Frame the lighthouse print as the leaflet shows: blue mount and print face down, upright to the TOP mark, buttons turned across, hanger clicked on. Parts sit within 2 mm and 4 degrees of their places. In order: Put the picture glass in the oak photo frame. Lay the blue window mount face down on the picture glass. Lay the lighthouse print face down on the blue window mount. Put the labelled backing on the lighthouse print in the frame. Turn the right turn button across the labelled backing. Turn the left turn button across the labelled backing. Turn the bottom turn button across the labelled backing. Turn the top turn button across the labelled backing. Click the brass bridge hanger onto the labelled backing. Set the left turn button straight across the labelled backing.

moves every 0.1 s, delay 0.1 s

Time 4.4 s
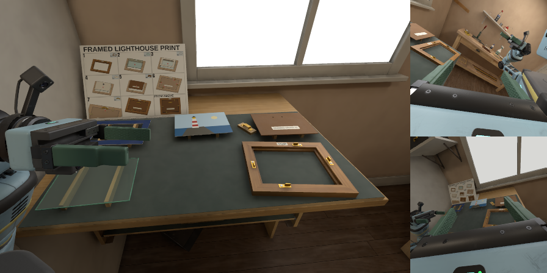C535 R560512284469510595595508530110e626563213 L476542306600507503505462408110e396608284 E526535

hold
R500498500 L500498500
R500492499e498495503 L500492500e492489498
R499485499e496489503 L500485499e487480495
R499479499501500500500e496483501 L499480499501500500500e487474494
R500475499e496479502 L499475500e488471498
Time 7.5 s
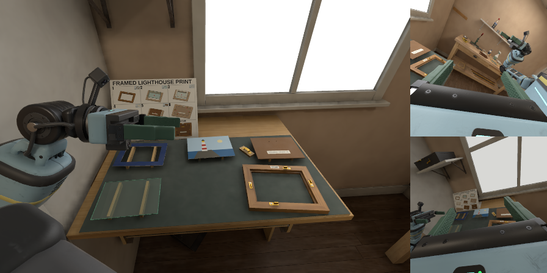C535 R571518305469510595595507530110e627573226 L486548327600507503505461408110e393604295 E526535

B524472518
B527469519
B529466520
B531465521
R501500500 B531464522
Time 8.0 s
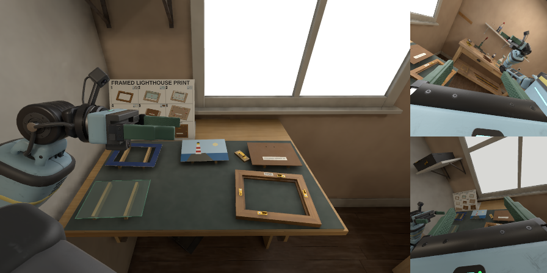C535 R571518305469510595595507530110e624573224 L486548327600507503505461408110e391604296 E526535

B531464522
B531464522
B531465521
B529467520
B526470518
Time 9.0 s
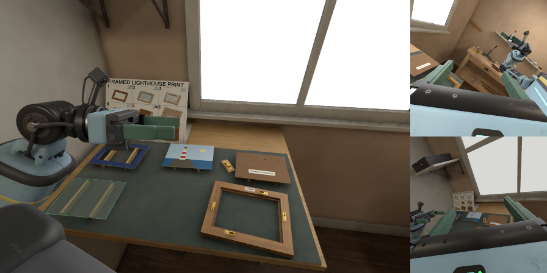C536 R571518305469510595595507530110e626573225 L486548327600507503505461408110e392604295 E526535

B506494504
hold
hold
hold
hold
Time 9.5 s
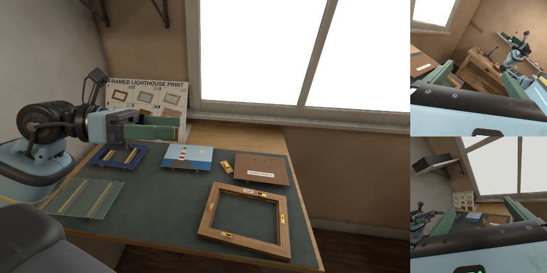C535 R571518305469510595595507530110e627573226 L486548327600507503505461408110e393604295 E526535

hold
hold
hold
hold
L497501503497499499500
L494502506494497497500
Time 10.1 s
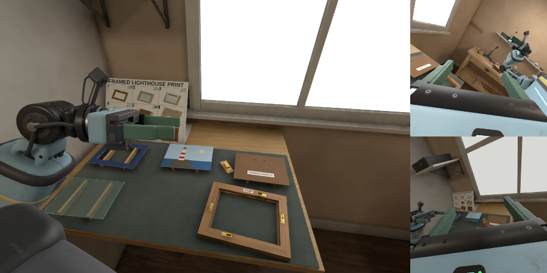C535 R571518305469510595595507530110e627573226 L486548327600507503505461408110e393604295 E526535

L488504511489494494500
L482505517484492492500
L476507523478490488500
L472509528473489485500
L469510530471489482500
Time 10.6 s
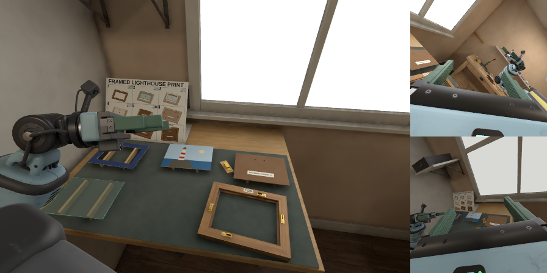C535 R571518305469510595595507530110e627573226 L475551338598492519508430429110e393612283 E526535

L467510531472490480500
L467511531472491478500
L467511531472493476500e515516480
L466510530474494475500e516514485
L466510531475495474500
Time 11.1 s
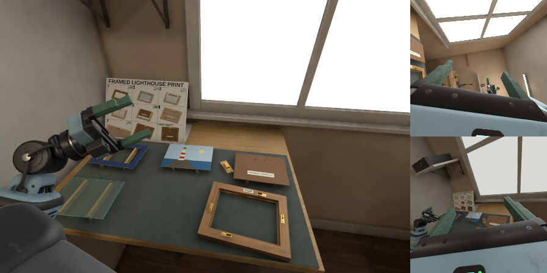C535 R571518305469510595595507530110e627573226 L457557355585469543479406474110e399621270 E526535

L466510530476497472500
L465511530478498471500
L465511530479499470500
L466511528480501470500
L467512522480502470500e512505498
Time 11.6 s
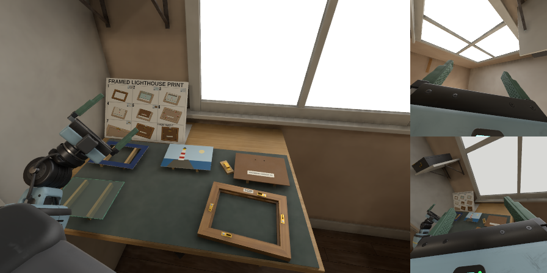C535 R570518305469510595595507530110e627573226 L438563371562451562432428511110e407625268 E526535

L468514516480503471500
L471516507479504472500
L473519499478505473500
L475519490477506474500
L477521483475506475500
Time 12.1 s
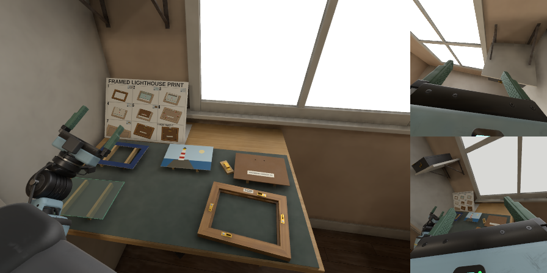C535 R571518305469510595595507530110e627573226 L424571374543451576410476535110e402624258 E526535

L479522477474506475500
L480523473474505475500
L480523471474504475500
L481524471475502474500
L481524471475500473500
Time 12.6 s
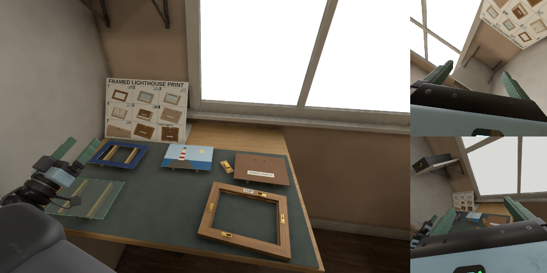C535 R571518305469510595595507530110e627573226 L411585359532478592419545538110e382607233 E526535

L480524470476498473500
L480524470477496472500
L480524470478495471500
L480524470478493472500
L480524470479491472500
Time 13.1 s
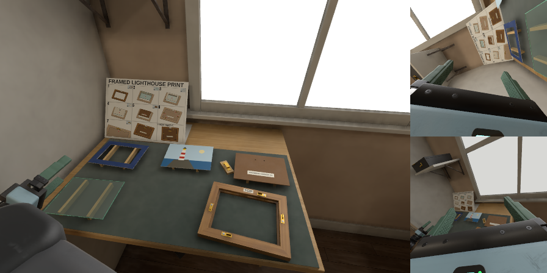C535 R571518305469510595595507530110e627573226 L400598343520507598455589503110e375586214 E526535

L481524471481489473500
L483524475484489476500
L488523484488491482500
L492523493492494488500e499495499
L496521502495497494500e498505505
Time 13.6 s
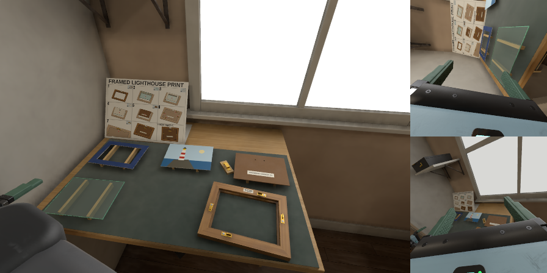C535 R571518305469510595595507530110e627573226 L393610332511527596493596474110e376577206 E526535

L499518507498499498500e499512508
L501513507e500512507
L501509504e500507505
L501503502
hold
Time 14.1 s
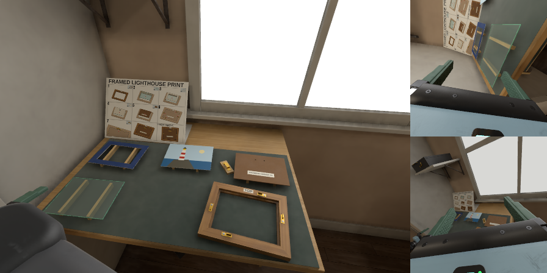C535 R571518305469510595595507530110e627573226 L392617335510529595497596471110e376581208 E526535

hold
L501501501
L501502503
L503503506
L504505508
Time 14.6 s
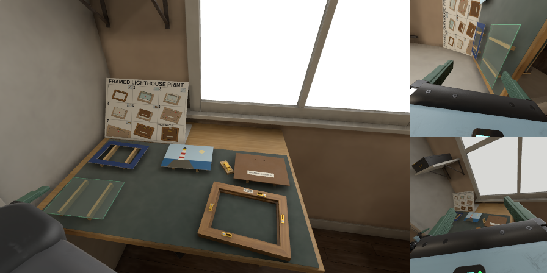C535 R571518305469510595595507530110e627573226 L393618336510529595497596471110e375583210 E526535

L505508511500501500500
L505511512
L504514513
L502516514
L502514514
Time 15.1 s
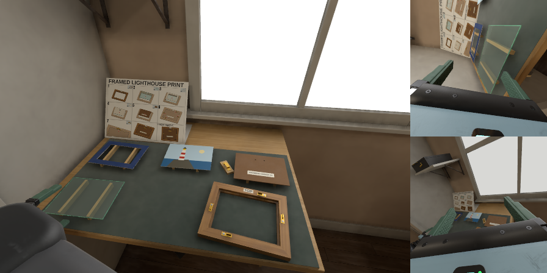C535 R571518305469510595595507530110e627573226 L395625343511529595497596471110e376590217 E526535

L502510515
L501506514
L501503513
L501501510
L500501507
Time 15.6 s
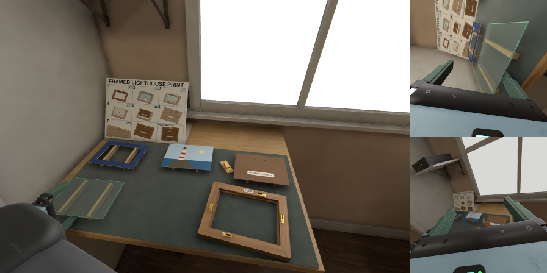C535 R571518305469510595595507530110e627573226 L396628350511529595497596471110e375595224 E526535

hold
hold
L500500500500500500460
L500500500500500500460
L500500500500500500460
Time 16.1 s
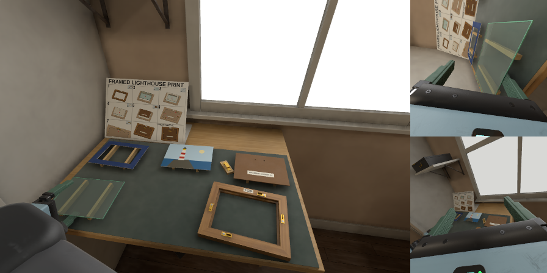C535 R571518305469510595595507530110e627573226 L396628351511529595497596471083e375595225 E526535

L500499500500500500460
L500499500500500500460
L500500500500500500460
L500500500500500500460
L500500500500500500467
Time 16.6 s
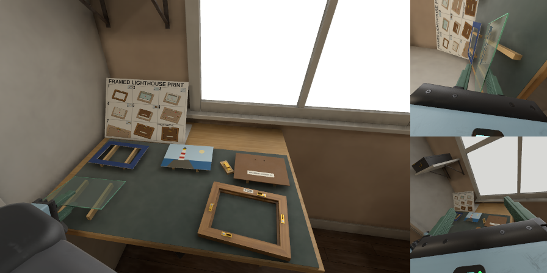C535 R571518305469510595595507530110e627573226 L396628351511529595497596471011e375595224 E526535

hold
hold
hold
hold
L501495499
L501489498
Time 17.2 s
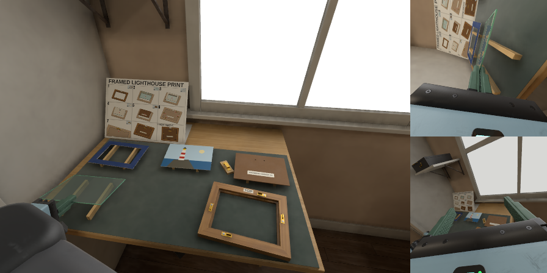C536 R571518305469510595595507530110e627573226 L396627350511530595497595471001e374594224 E526535

L501482496
L504477496
L514478499501502500500e492488502
L527482503501503500500e494496509
L540489508500504501500e498508518
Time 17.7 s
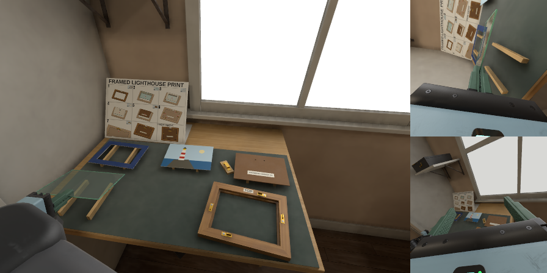C535 R571518305469510595595507530110e627573226 L400618350513529595496596471001e371589225 E526535

L549494511500505501500
L553496512500506501500
L555496512500506501500
L555496512499506501500e506520540
L555497512499506500500e507518543
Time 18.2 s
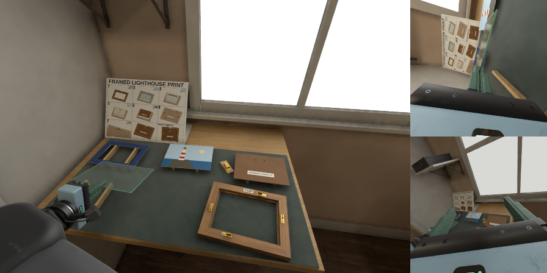C535 R571518305469510595595507530110e627573226 L431615356521531593491595470001e373600243 E526535

L554497512500506500500e512518544
L554496512500506501500
L554497509500505501500
L553498506500505500500e529523534
L552498500500504500500e533523528
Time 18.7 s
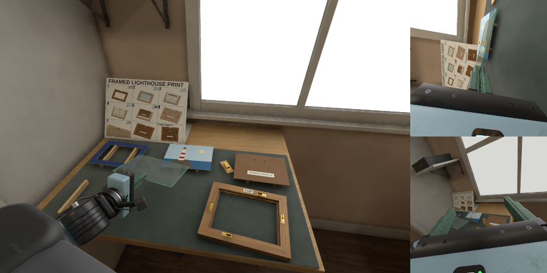C536 R570518305469510595595507530110e627573226 L457614361529533590487594470001e384611264 E526535

L551499495e538525520
L551500489e543527511
L550501485e546526503
L548503479500500499500e548525495
L547503475500499498500e549522489
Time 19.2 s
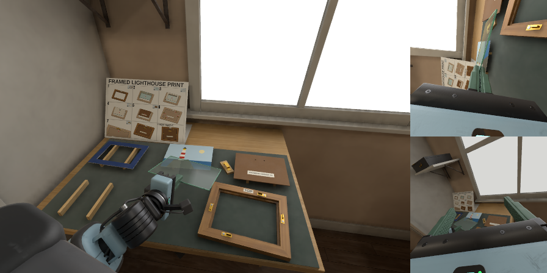C535 R571518305469510595595507530110e627573226 L487614354531533589486594470001e408626269 E526535

L547503473500498498500e549519485
L547502473501498498500e549515484
L547504473500498499500e548511482
L546504473500498499500e546507483
L544503474501498499500e541503484
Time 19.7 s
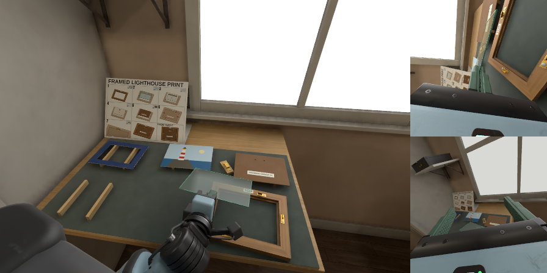C535 R570518305469510595595507530110e627573226 L513616340527532591490595469001e435633260 E526535

L539507477500498499500e535501485
L530508483e525500490
L521512490e511499499
L510514496e501500504
L503513500e497500503
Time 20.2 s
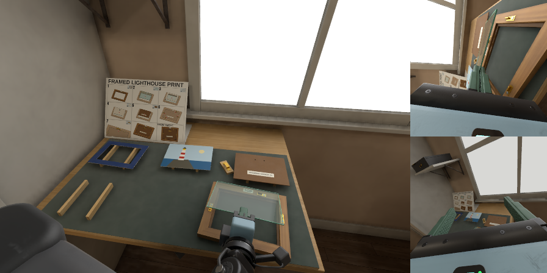C535 R570518305469510595595507530110e627573226 L527622332526532591491595469001e446633256 E526535

L500512502e497500500
L500506501e498499500
Le499499500
L500501500
hold
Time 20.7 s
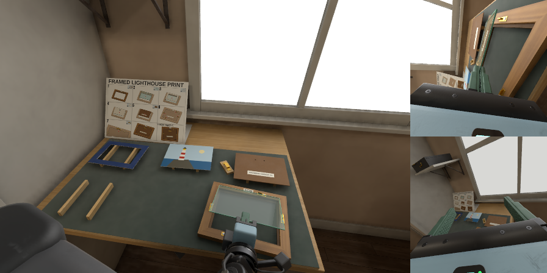C535 R571518305469510595595507530110e627573226 L527625332526532591491595469001e445633256 E526535

L500500500501499500500
hold
hold
L500501500
L500502500
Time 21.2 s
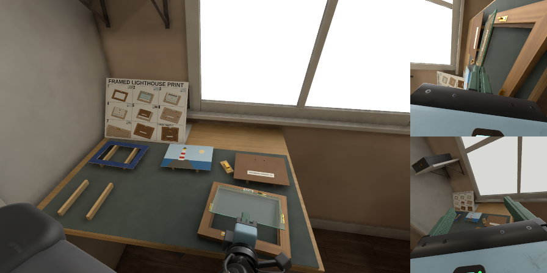C535 R571518305469510595595507530110e627573226 L527626332525532591491595469001e445633256 E526535

L500505499
L500507499500500500500
L500508499
L500507500
L501506500
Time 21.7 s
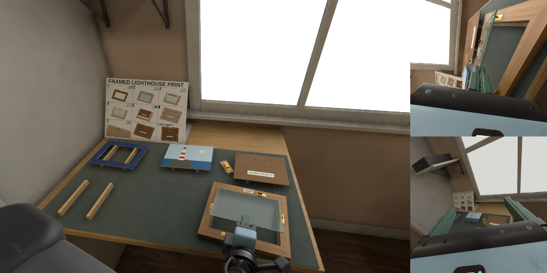C535 R571518305469510595595507530110e627573226 L527630332525532591491595469001e444633255 E526535

L501505501
L500503501
L500502501500500499527
L500501500
L500500500500500500500
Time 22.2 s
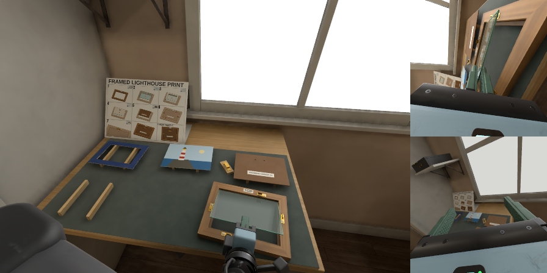C535 R571518305469510595595507530110e627573226 L528631332525532591492595469021e444633255 E526535

L500500500
hold
L500501500498500501500e500500504
L500501500495500501500
L500502501491500502500
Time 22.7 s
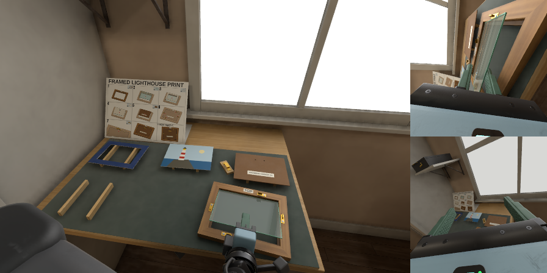C535 R571518305469510595595507530110e627573226 L527632332525537589491593464028e445633256 E526535

L500504501487500504500
L500504500485500504500
L500504500483500504500e515497512
L500505500483500505500e516497516
L500505500484500505500e518496511
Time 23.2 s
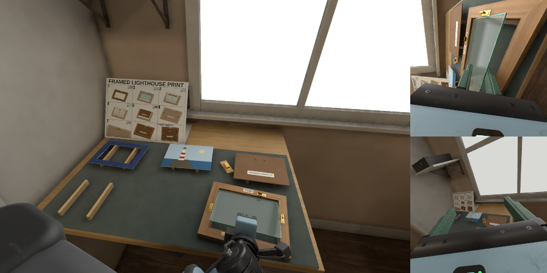C535 R571518305469510595595507530110e627573226 L527634332521561576484579441028e452632260 E526535

L500504498486500504500e517496506
L499501497489500503500e513497505
L498502495493500502500
L498501493e498500503
L498500492e494500502
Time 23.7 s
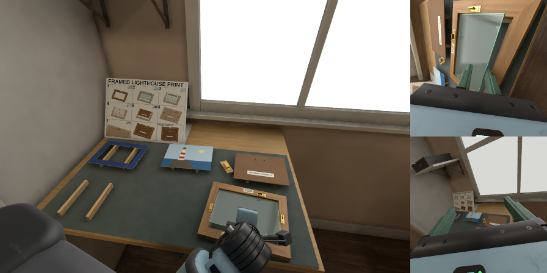C536 R571518305469510595595507530110e627573226 L527635330518574565480567428028e457631262 E526535

L498500492
L498500492
L498498492
L498498494
L499498496
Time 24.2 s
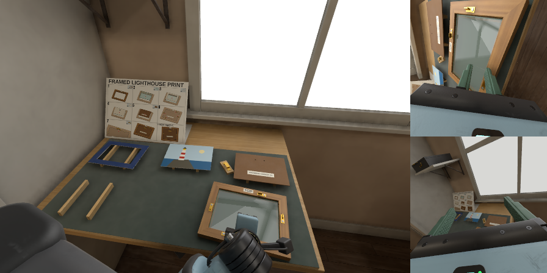C535 R571518305469510595595507530110e627573226 L526635326518574565480567429028e456632260 E526535

hold
hold
hold
L500496501502500500500
L500491502505500499500
L501483505510500498500
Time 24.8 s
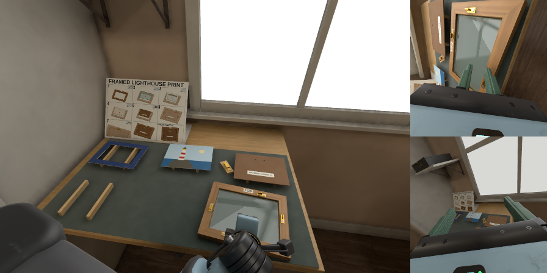C535 R571518305469510595595507530110e627573226 L526632326519570569481571432028e455632260 E526535

L500476507514500498540e492501507
L495474510514500498540e489501510
L488478513510501498540
L478485517503502497540
L468493521497503498540e475500512
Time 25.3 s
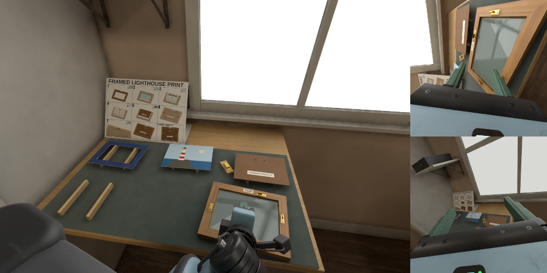C535 R571518305469510595595507530110e627573226 L521621332522557579483582445073e449632264 E526535

L460498524492504498537e471499516
L457499525490504498500e471498516
L456501524489504498500e472496516
L456500524489504499500e473494517
L456500524488504499500e474493518
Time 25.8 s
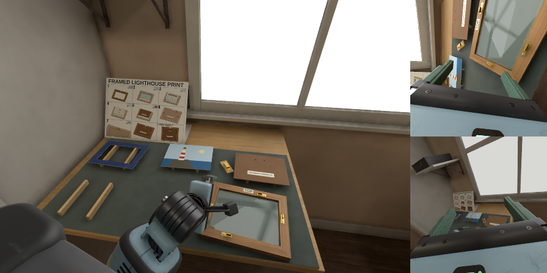C535 R571518305469510595595507530110e627573226 L498620345530569566481572433110e433631273 E526535

L456500524489504498500e475492517
L456501524490503498500e475491516
L456500523492503499500
L455498523495502499500
L454498523498500499500
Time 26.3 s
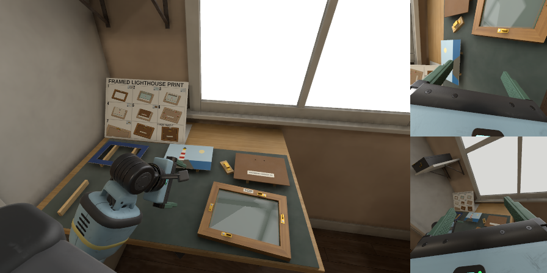C535 R571518305469510595595507530110e627573226 L474620358535578551479560423110e420626281 E526535

L453498523502499499500
L452497523506498499500
L452496522510496500500
L451494522513495500500
L451494522514495500500
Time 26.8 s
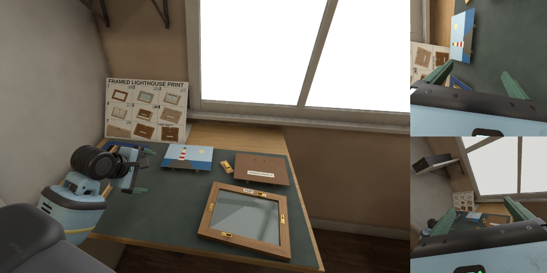C535 R571518305469510595595507530110e627573226 L448618371534570563483570431110e408623276 E526535

L450494522515494500500
L450494521516494500500
L450494521516494500500e490499484
L451493521516494499500
L451493521516494499500
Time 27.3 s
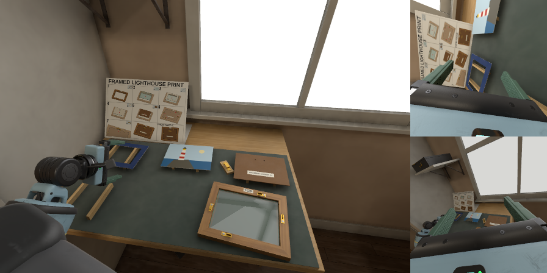C535 R571518305469510595595507530110e627573226 L418614384526546585491589455110e402623268 E526535

L454496520514494500500
L460499518512495500500
L471504516510496500500
L482509515507497500500
L493513512
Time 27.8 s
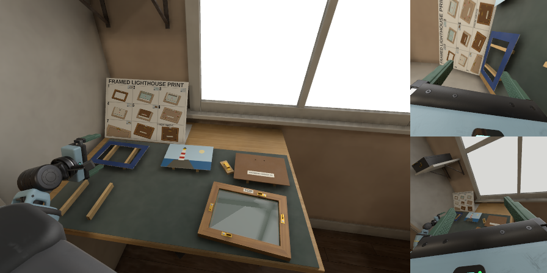C535 R571518305469510595595507530110e627573226 L402615393520530593494596471110e401622268 E526535

L499515510
L501512507
L501507504
hold
L500502500
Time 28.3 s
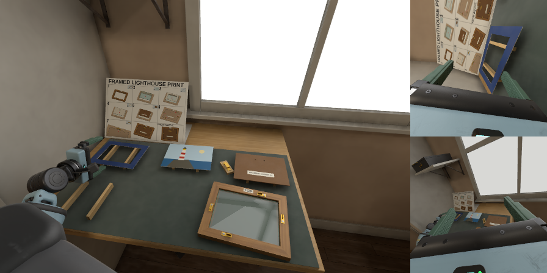C535 R571518305469510595595507530110e627573226 L402620396520529594494596472110e402622270 E526535

hold
hold
L501502502
L501506504
L502511508
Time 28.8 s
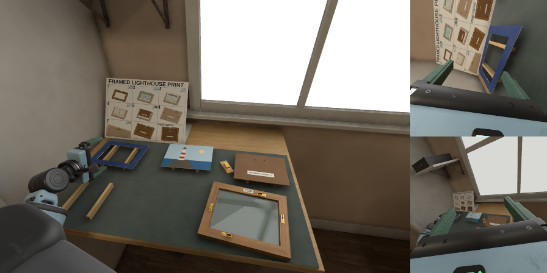C535 R571518305469510595595507530110e627573226 L402622397520529594494596471110e402622271 E526535

L503515511
L504514514
L503510514
L503506514
L502503513
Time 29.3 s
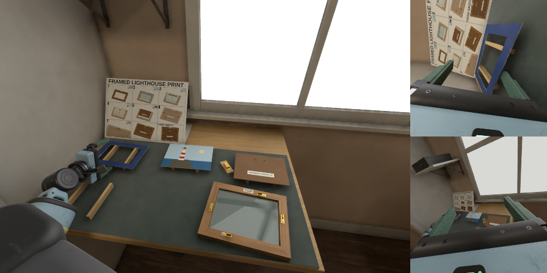C535 R571518305469510595595507530110e627573226 L404628405520529594494596472110e404621277 E526535

L502501511
L501500507
hold
L500500500
L500501499500500500460
L500501500500500500460
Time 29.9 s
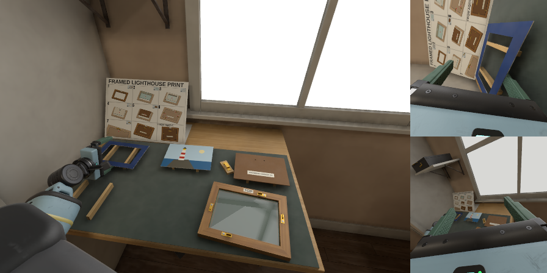C535 R571518305469510595595507530110e627573226 L404628407520529594494596471110e404620280 E526535

L500500500500500500460
L500499500500500500460
L500500500500500500460
L500500500500500500460
L500500500500500500460
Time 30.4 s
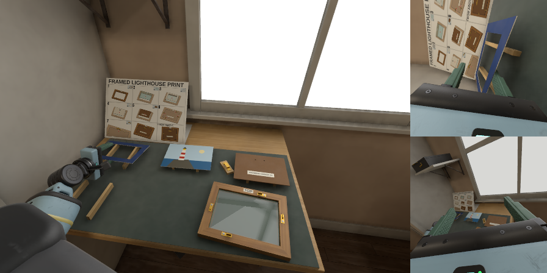C535 R571518305469510595595507530110e627573226 L404628407520529594494596471045e404620280 E526535

L500500500500500500462
hold
hold
hold
hold
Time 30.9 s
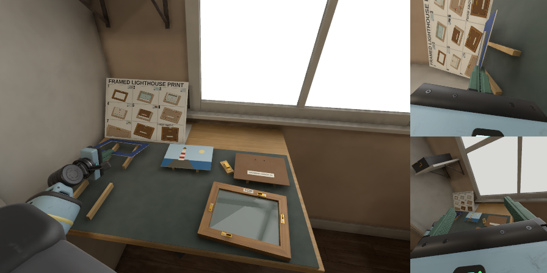C535 R571518305469510595595507530110e627573226 L404628407520529594494596471000e404620280 E526535

L500492499
L500483497
L500470494
L503461491500500502500
L511460488502502508500
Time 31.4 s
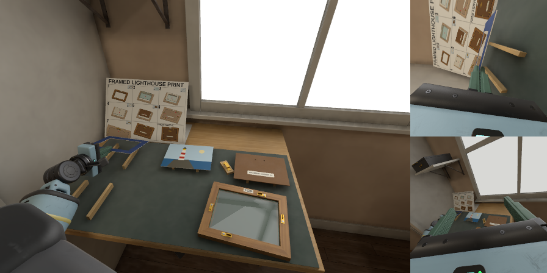C535 R571518305469510595595507530110e627573226 L405616405519529594493596471000e404620279 E526535

L521467486503505515500
L533477484504508522500
L542484481505510528500
L548488480506511531500
L549490480507512532500
